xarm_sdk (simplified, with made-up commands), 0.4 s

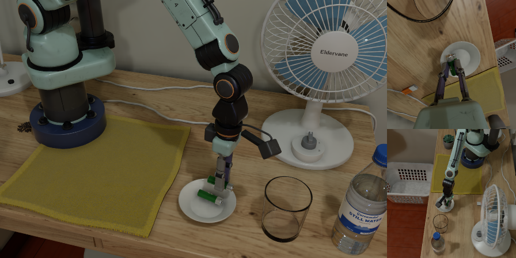R 379 177 69, 3 -4 -100, 52 -85 5, 13. Camera 776 -133 582, -67 41 -62, 51 86 2
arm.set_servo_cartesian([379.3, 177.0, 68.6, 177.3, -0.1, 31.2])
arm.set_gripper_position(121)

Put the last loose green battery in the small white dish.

arm.set_servo_cartesian([383.9, 136.2, 57.9, 175.1, -0.2, 30.2])
arm.set_gripper_position(1)
